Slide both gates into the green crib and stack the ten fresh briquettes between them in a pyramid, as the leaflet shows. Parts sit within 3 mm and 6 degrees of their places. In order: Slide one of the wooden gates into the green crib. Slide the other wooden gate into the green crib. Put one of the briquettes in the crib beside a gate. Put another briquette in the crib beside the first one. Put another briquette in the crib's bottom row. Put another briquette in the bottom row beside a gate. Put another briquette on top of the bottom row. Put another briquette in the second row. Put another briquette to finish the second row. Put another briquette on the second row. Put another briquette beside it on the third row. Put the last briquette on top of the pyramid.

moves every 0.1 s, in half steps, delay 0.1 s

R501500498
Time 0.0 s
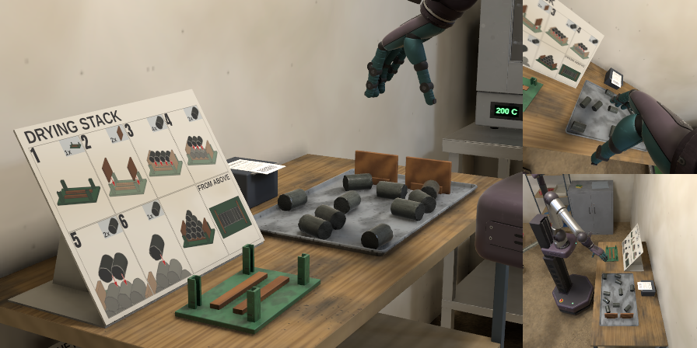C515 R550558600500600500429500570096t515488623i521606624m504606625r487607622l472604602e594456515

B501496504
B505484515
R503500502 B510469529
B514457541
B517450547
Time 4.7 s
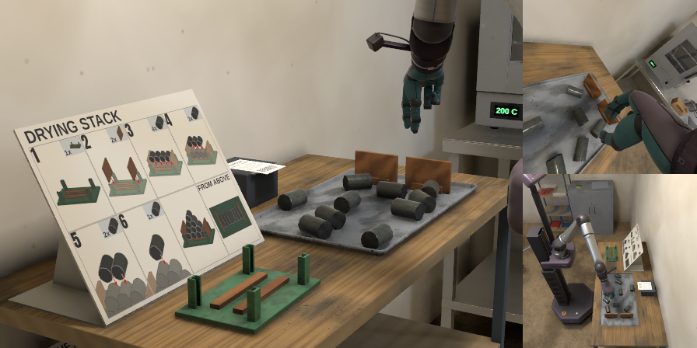C515 R569586675500600499511501599030t515525624i524569626m506569625r490540566l479539560e559483577

R544542586502548501500e422626553
R542542582500548500500e437630554
R538540574500544500500e452624551
R534540563501540498500e470610548
R527536547501532498500e482590539
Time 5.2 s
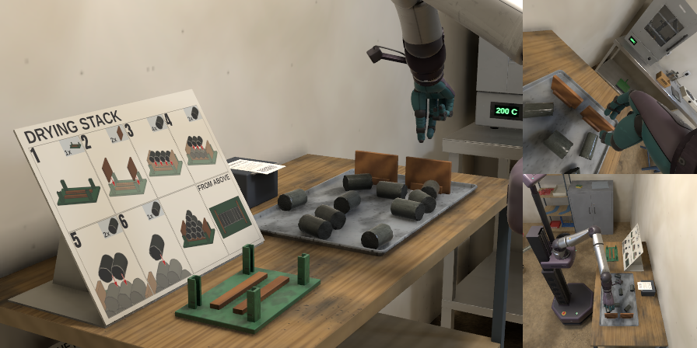C515 R577595692500600499542501591030t515525624i524569626m506569625r490540566l479539560e547507587

R520534533501524498500e489570530
R511526519e494546518
R507518508e497528510
hold
hold
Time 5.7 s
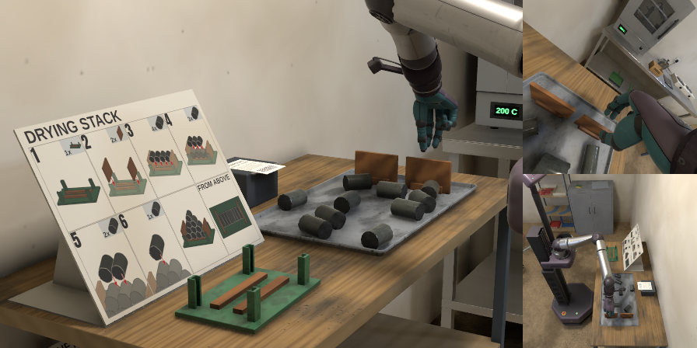C515 R579600696500600500552500586030t515525624i524569626m506569625r490540566l479539560e546517591

hold
hold
R501500498
hold
R502498497
R502498497
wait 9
R502510497t500505500i500494500m500495500
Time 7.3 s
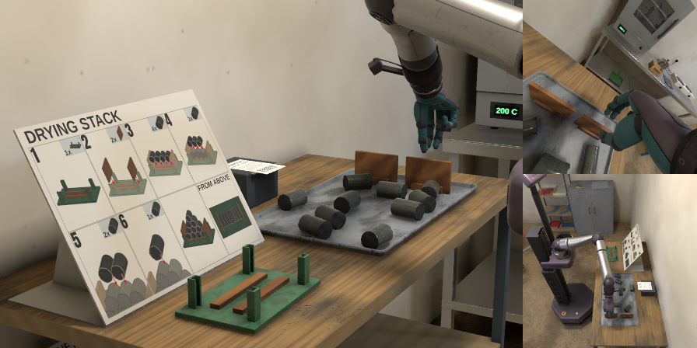C515 R580600696500600500552500586030t515525624i524569626m506569625r490540566l479539560e546517591

R501524496
R501544496500500503500t500505500i500494500m500495500
R501554498t500504500i500494500m500495500
R501552498t500504500i500494500m500495500
R501540498t500504500i500494500m500495500
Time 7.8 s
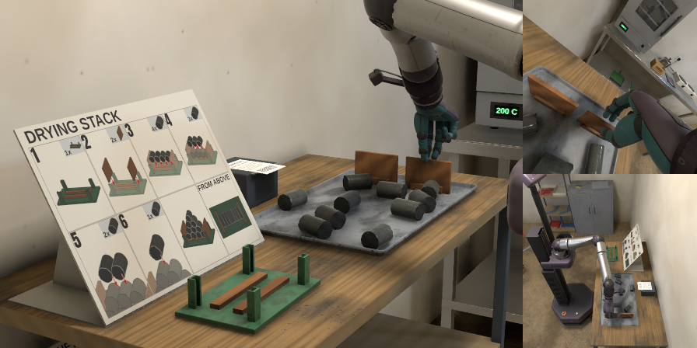C515 R580608696499600500552501586014t515532624i524560626m506561626r490540566l479539560e546520593

Rt500505500i500494500m500494500
R500510497t500505500i500494500m500494500
Rt500505500i500494500m500494500
Rt500500499i500498499
R501500498t500507498i499495498m500498499
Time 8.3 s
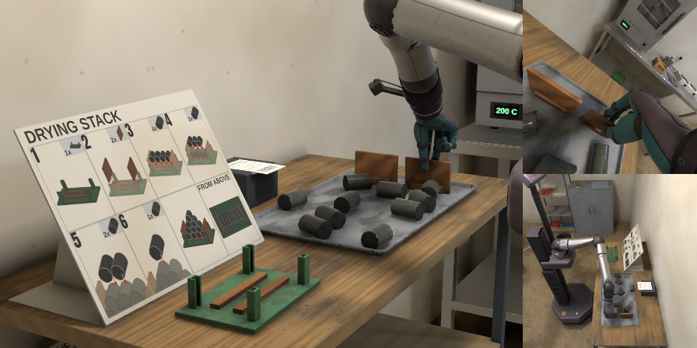C515 R580611696499600500552500586005t515534625i525555627m507555626r490540566l479539560e546522594

Rt501513496i498493497m499496497r500500497l500500498
Rt502519494i498494497m499495497l501500497
Ri498494497r500500497
Ri498494497m500496498r500500497l501501497
R501496498t502516495i499494497r500500497
